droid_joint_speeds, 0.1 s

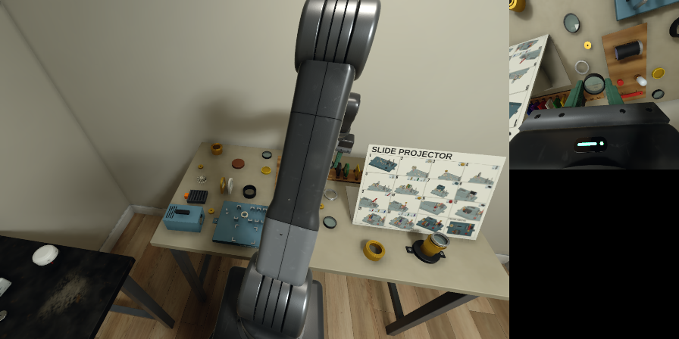R joints 9 39 84 0 57 0, 552 -145 189, 0 0 -100, 15 99 0, 40. Torso joints 526. Base. Camera -88 13 751, 70 12 -70, 17 -99 0

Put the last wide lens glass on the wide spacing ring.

[0.44, -0.12, 0.10, 0.00, 0.02, -0.44, 0.99, 0.000, 0.000, 0.000, 0.00]
